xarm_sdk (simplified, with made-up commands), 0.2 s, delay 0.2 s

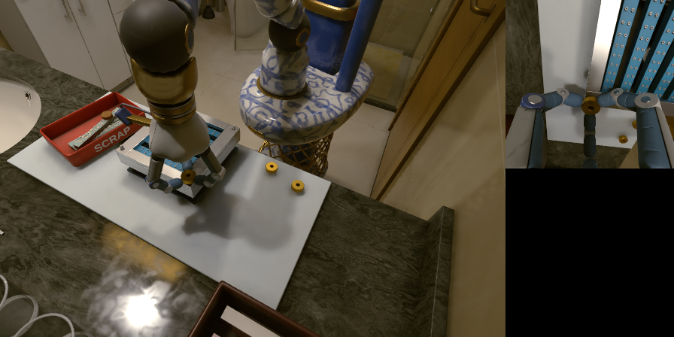R 553 145 83, 1 0 -100, -99 14 -1, 25, tips 0 -20 133, 18 10 134, -17 10 133. Camera 722 414 481, -51 -39 -77, -65 76 4
arm.set_servo_cartesian([553.3, 144.7, 83.4, -179.6, 0.1, -98.3])
arm.set_gripper_position(148)
arm.move_thumb(0.0, -20.3, 133.0)
arm.move_index(17.9, 10.3, 133.6)
arm.move_middle(-17.4, 10.0, 132.8)

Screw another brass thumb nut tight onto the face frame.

arm.set_servo_cartesian([553.5, 145.0, 83.3, -179.6, 0.1, -98.4])
arm.set_gripper_position(39)
arm.move_thumb(0.0, -17.1, 131.3)
arm.move_index(13.2, 7.7, 130.6)
arm.move_middle(-11.6, 6.8, 130.5)
